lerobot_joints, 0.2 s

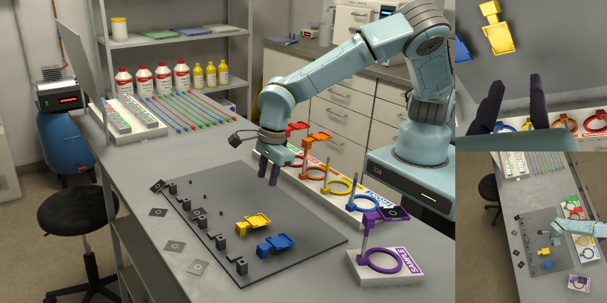R joints -27 48 -50 97 36 56 122, 632 -36 122, 19 -1 -98, 0 -100 1, 36. Torso joints 579. Base. Camera 1141 680 612, -45 -78 -44, -87 50 -1
{"j1.pos": -27.4, "j2.pos": 47.6, "j3.pos": -49.6, "j4.pos": 96.7, "j5.pos": 36.4, "j6.pos": 55.8, "j7.pos": 121.7, "grip.pos": 50, "t1.pos": 579.4, "forward.pos": 0.0, "left.pos": 0.0, "turn_left.pos": 0.0}

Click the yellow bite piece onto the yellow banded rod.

{"j1.pos": -25.2, "j2.pos": 55.9, "j3.pos": -47.3, "j4.pos": 85.5, "j5.pos": 39.7, "j6.pos": 56.6, "j7.pos": 125.6, "grip.pos": 50, "t1.pos": 579.3, "forward.pos": 0.0, "left.pos": 0.0, "turn_left.pos": 0.0}
